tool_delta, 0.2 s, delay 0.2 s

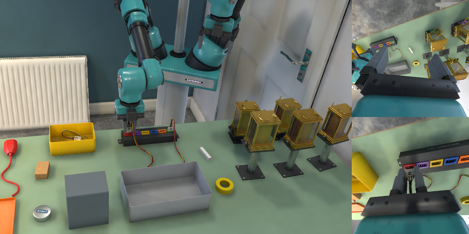R -85 827 1117, 0 100 1, 96 0 28, 20. L 198 562 1277, 0 100 0, 98 0 -20, 94. Camera 895, 6 57 82, 99 -10 0

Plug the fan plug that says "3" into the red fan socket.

R500500506500500500480 L500500500
